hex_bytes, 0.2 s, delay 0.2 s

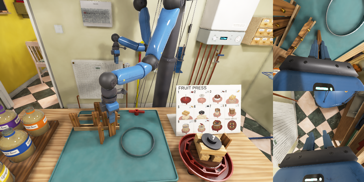R -181 433 1226, 0 100 0, 41 0 -91, 30. L -108 475 479, 0 100 0, 56 0 -83, 11. Base. Camera 617, 2 53 85, 100 -5 0

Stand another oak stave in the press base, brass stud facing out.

800800800800800800AE38BC89E71B80D7F96FCFFF800800800
